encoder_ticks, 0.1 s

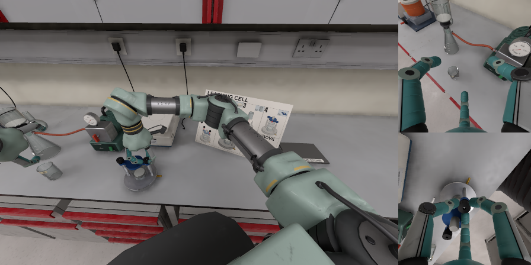R joints 89 9 -81 88 -134 123 64, 492 22 135, 0 0 -100, -89 46 0, 24, tips 0 -20 146, 18 8 146, -17 11 146. L joints 101 61 -94 117 -162 89 -11, 614 357 247, 80 19 -57, 48 -77 41, 100, tips 0 58 147, 50 -29 147, -50 -29 147. Torso joints 405. Base. Head -24 40. Camera 104 -32 551, 70 -31 -64, -41 -91 0
3062,2148,1130,3053,520,3450,2774,24,0,-20,146,18,8,146,-17,11,146,3197,2743,981,3378,208,3064,1926,100,0,58,147,50,-29,147,-50,-29,147,405,0,0,2048,1775,2503

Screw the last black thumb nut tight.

3107,2144,1139,3041,546,3476,2758,24,0,-20,145,18,8,145,-17,12,146,3197,2744,981,3379,208,3064,1926,100,0,58,147,50,-29,146,-50,-29,146,405,0,0,2048,1775,2503
